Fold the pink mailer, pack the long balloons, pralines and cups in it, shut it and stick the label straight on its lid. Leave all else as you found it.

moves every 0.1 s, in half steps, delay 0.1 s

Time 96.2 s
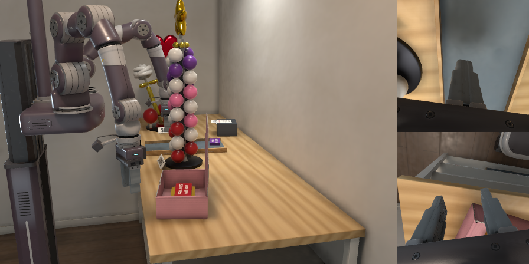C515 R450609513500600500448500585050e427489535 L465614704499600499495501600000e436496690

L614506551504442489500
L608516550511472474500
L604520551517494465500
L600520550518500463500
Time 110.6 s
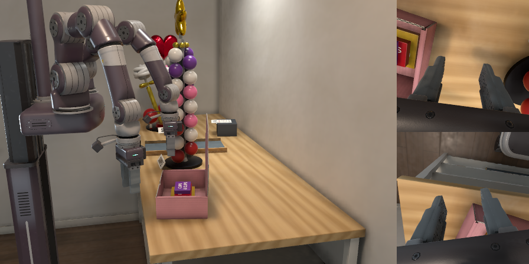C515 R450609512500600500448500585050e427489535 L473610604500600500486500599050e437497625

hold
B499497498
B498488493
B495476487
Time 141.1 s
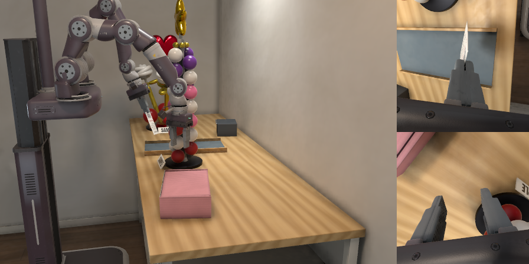C515 R481607614500600500415500553050e435497614 L440589695537593495408537510000e401469701

hold
L498500502
hold
hold
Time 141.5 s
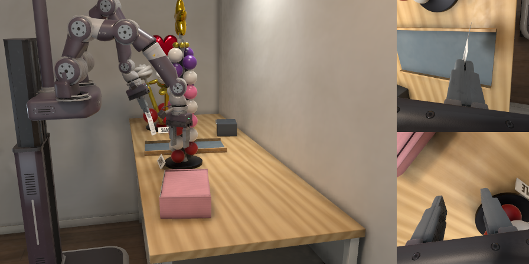C515 R481607614500600500415500553050e435497614 L440589695537593495408537510000e401469701

hold
B500498500
B499492500
B497483500
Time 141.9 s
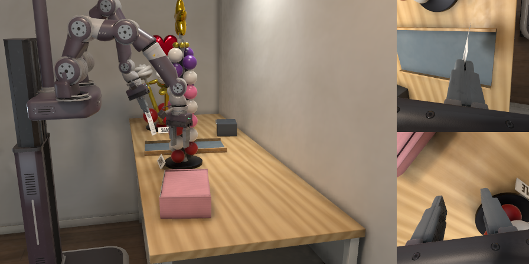C515 R481607614500600500415500553050e435497613 L440589695537593495408537510000e401469700

B496473500
B495464500
B494457500
L499498496 B493451500
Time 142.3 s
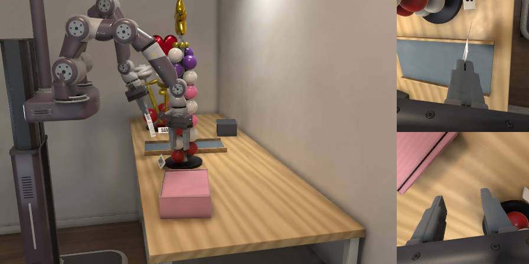C515 R481606603500600500415500553050e436496602 L440589685537593495408537510000e401469689

B492445500
B491439500
B490435499
B490434499
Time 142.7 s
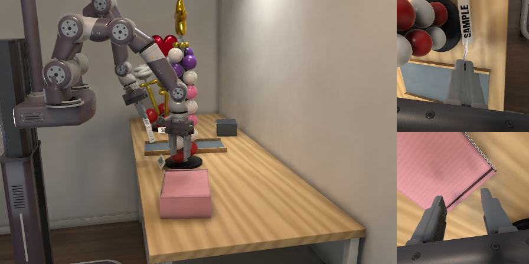C515 R483607579500600500415500553050e437496578 L442589661537593495408537510000e403469665

B490433500
B490433500
B490434500
B491436500
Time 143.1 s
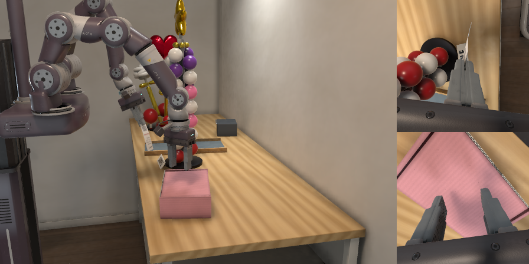C515 R484607548500600500415500553050e438497548 L443589630537593495408537510000e404469635

B492440500
B492444499
B492450499
B494458500
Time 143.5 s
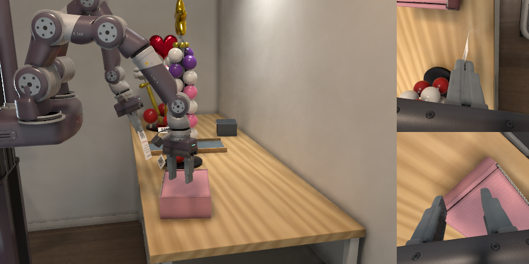C515 R486607521500600500415500553050e440497521 L445589603537593495408537510000e406469608

B495466500
B496474500
B497482500
B499492500
